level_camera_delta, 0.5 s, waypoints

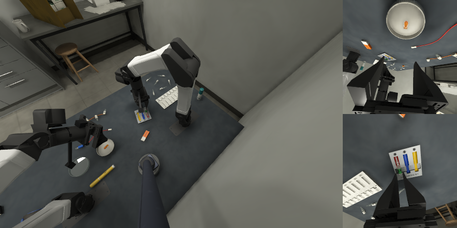R -156 569 356, -1 100 -4, -93 -3 -36, 16. L -342 528 172, 32 80 50, -88 5 48, 75. Camera 628, 0 87 49, 100 0 0

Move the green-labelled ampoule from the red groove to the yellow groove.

R499537505504494499500
